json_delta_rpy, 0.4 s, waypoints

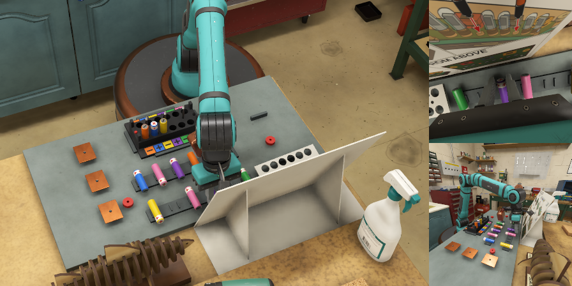R 865 -159 42, 13 2 -99, 17 -98 0, 23. Base. Camera 1774 -478 1411, -61 20 -77, 26 96 5

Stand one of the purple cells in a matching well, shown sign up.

{"arm": {"position": {"x": -0.2, "y": -0.6, "z": -0.7}, "grip": 0.15}, "base": {"forward": -0.2, "left": 0.7, "turn_left": 0.0}}
